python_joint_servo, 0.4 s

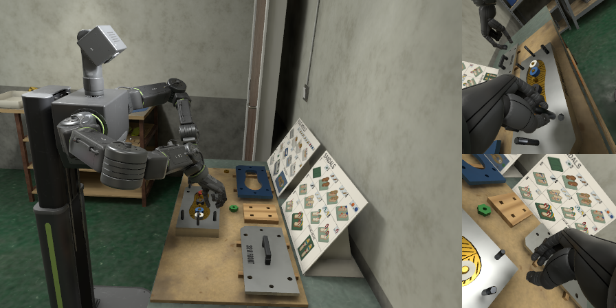R joints 97 55 -110 127 48 -64 76, 476 -162 144, -2 -1 -100, 99 15 -2, 17, tips 13 25 105, 20 54 105, 6 54 105, -8 34 55, -18 33 50. L joints 100 55 -125 131 68 -30 12, 377 103 99, 0 0 -100, -34 94 0, 4, tips 13 -30 104, 20 -48 105, 6 -47 106, -9 -36 47, -18 -35 43. Torso joints 742. Base. Camera 482 -1164 714, 4 93 -36, 100 -2 6
right.servo_j([1.696, 0.960, -1.927, 2.220, 0.840, -1.111, 1.329])
right.gripper.move(0.017)
right.move_thumb(0.013, 0.025, 0.105)
right.move_index(0.020, 0.054, 0.105)
right.move_middle(0.006, 0.054, 0.105)
right.move_ring(-0.008, 0.034, 0.055)
right.move_little(-0.018, 0.033, 0.050)
left.servo_j([1.748, 0.968, -2.180, 2.286, 1.185, -0.516, 0.217])
left.gripper.move(0.004)
left.move_thumb(0.013, -0.030, 0.104)
left.move_index(0.020, -0.048, 0.105)
left.move_middle(0.006, -0.047, 0.106)
left.move_ring(-0.009, -0.036, 0.047)
left.move_little(-0.018, -0.035, 0.043)
torso.move(0.742)
base.move(0.000, 0.000, 0.000)

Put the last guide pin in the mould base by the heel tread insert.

right.gripper.move(0.016)
right.move_ring(-0.008, 0.034, 0.054)
right.move_little(-0.017, 0.033, 0.049)
left.servo_j([1.735, 0.971, -2.178, 2.294, 1.161, -0.519, 0.233])
left.gripper.move(0.000)
left.move_thumb(0.012, -0.038, 0.102)
left.move_index(0.019, -0.044, 0.104)
left.move_middle(0.005, -0.042, 0.104)
left.move_little(-0.018, -0.034, 0.044)
